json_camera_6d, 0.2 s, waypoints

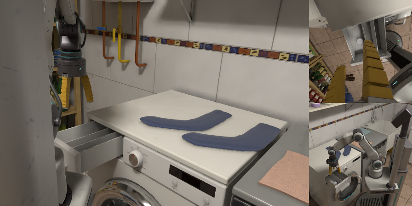R -270 -2 830, -6 94 32, 75 26 -61, 80. Camera 1206, 6 -95 -31
{"arm": {"position": [-0.270, -0.002, 0.830], "rotation": [0.661, -0.204, 0.722, 0.748, 0.256, -0.612], "gripper": 0.080}}

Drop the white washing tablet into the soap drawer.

{"arm": {"position": [-0.272, -0.006, 0.826], "rotation": [0.660, -0.197, 0.725, 0.749, 0.251, -0.614], "gripper": 0.101}}
